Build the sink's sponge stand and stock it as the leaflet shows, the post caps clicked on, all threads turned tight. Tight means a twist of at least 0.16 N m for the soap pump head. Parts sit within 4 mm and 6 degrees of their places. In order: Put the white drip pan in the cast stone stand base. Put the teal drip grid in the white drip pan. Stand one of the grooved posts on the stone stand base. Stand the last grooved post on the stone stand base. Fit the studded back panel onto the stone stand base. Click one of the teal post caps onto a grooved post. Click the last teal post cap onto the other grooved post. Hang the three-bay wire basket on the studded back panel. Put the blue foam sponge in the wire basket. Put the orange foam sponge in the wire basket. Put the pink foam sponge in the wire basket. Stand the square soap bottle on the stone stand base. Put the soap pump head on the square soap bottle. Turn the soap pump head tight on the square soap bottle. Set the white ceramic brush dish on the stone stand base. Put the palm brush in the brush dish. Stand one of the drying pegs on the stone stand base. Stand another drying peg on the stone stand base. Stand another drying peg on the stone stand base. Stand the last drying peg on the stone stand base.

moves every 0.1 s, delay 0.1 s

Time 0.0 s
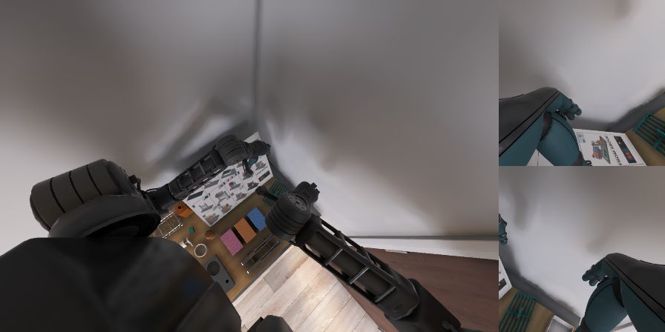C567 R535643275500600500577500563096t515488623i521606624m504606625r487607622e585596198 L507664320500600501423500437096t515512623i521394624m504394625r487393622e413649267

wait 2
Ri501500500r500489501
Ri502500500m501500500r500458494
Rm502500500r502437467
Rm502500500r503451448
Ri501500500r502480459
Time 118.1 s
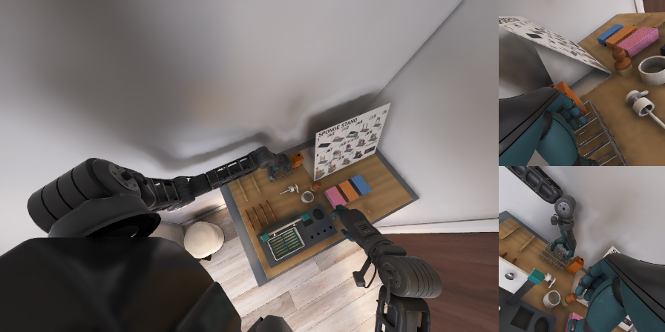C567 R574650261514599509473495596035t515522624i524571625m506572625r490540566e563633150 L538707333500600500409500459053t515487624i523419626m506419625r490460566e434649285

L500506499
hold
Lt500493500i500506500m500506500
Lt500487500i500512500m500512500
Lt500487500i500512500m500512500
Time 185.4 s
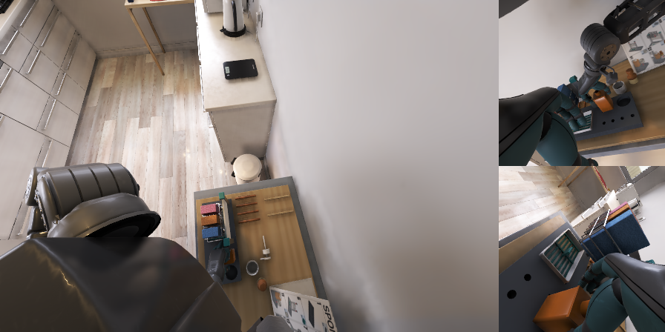C567 R478698234535594507484499599066t515507625i524586625m506590625r490540566e516642131 L420667214515599508416517448052t515487625i523419626m507420625r490460566e372612285

R493469498 L494495515
R497466499t500503500i500496500m500496500 L497498505500499499500
R499468500t500509500i500495500m500490500
R500473500i500495500m500495500
R500484500t500503500i500495500m500494500 L500500500500500500500
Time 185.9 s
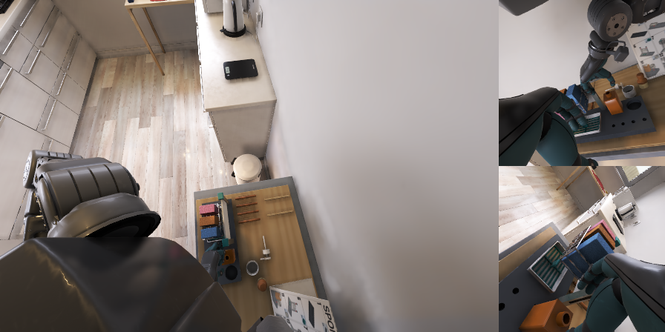C567 R475681234534594507484499599058t515511625i524583625m506584626r490540566e512640129 L417665220520598506418520446052t515487625i523419626m507420625r490460566e372608293

R500494500t500498500i500499500m500499500
Rt501503499i500498500m500496499r500500499
Rt500502500i500498500m500498500r500499500
Rt500503500i500497500m500497500r500500499
R500500500t500501500i500499500m500500499r500500501
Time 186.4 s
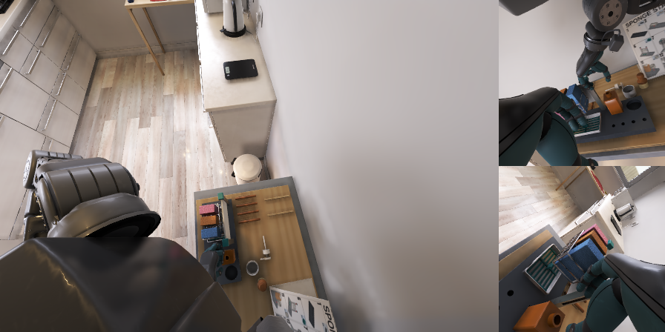C567 R475677234535594507484499599047t515516624i524578626m506577625r490540566e511640129 L417665220520598506418520446052t515487625i523419626m507420625r490460566e372608292

R497496500503503500500t500500499m500501500e501500500
R493490500508506500500t500499500m500501500e498498497
R491485502512509501500t500499500
R492480503515511501500
R502478507518516503500
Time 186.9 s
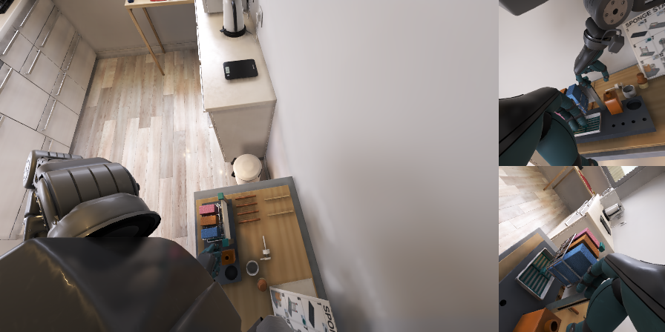C567 R473674234535593513492489599046t515516624i524577626m506578625r490540566e510639128 L417665220520598506418520446052t515487625i523419626m507420625r490460566e372608292

R513480510519521506500
R526489512517526510500
R535499511514529513500
R542514506511529516500
R545528500508528519500
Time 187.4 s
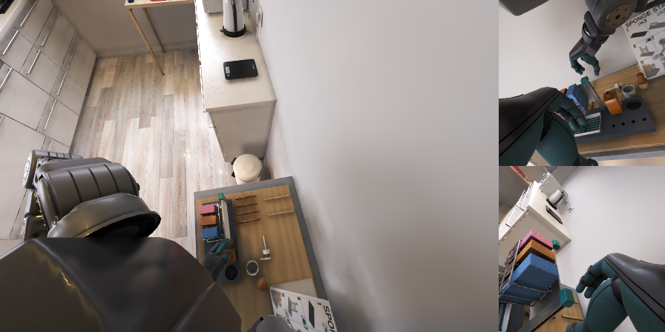C567 R480666239532591527528464589046t515516624i524577626m506578625r490540566e507638127 L417665220520598506418520446052t515487625i523419626m507420625r490460566e372608292

R545538494507527521500e515499495
R543542490507526522500
R543544487507525521500
R541545486509524521500
R540545486511523520500
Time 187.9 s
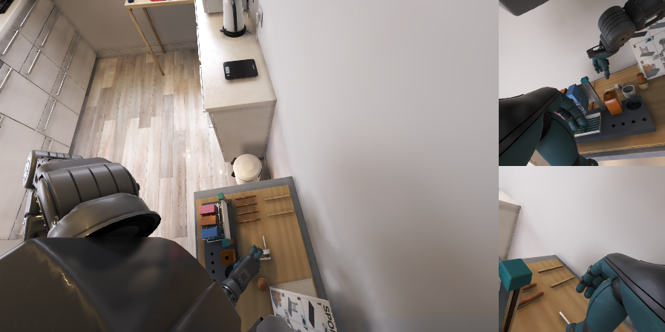C567 R502683237511595529577473557046t515516624i524577626m506578625r490540567e514637124 L417665220520598506418520446052t515487625i523419626m507420625r490460566e372608293

R539544485511522519500
R533537486510519516500
R525528489508514512500
R514516493505508507500
hold
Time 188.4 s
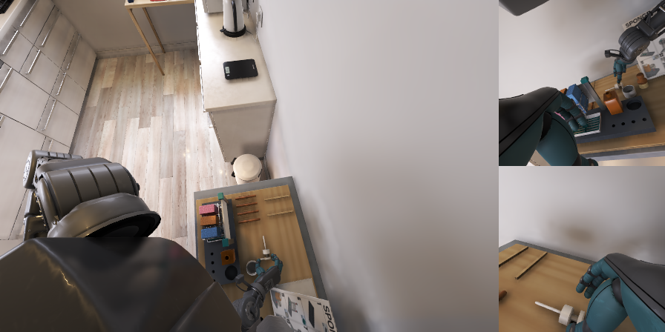C567 R522706230493588547598498519046t515516624i524577626m506578625r490540567e521633119 L417665220520598506418520446052t515487625i523419626m507420625r490460566e372608293

R500500500
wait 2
R500500500
R500501500
R499509507501500499500e500506508
R498520514501500498500e496513517
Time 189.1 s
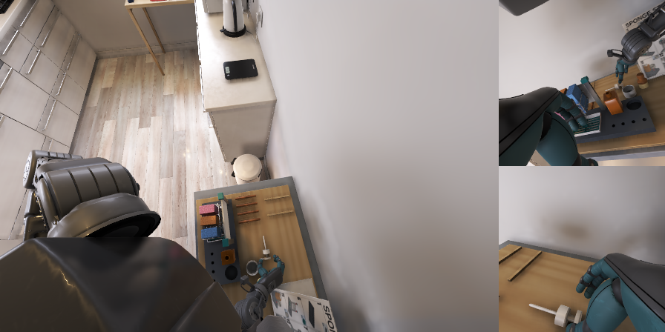C567 R523707230492587548599500516046t515516624i524577626m506578625r490540567e521633119 L417665220520598506418520446052t515487625i523419626m507420625r490460566e372608292

R497525517
R497523514
R499514509
hold
R500501500
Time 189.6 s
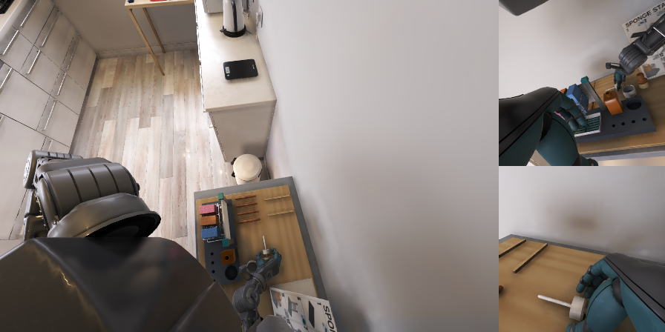C567 R522718237494587549599498516046t515516624i524577626m506578625r490540567e518639128 L417665220520598506418520446052t515487625i523419626m507420625r490460566e372608292

Rt500504500i500496500m500496500
Rt500505500i500495500m500495500
Rt500505500i500495500m500495500
Rt500504500i500495500m500495500
Rt500504500i500495500m500495500
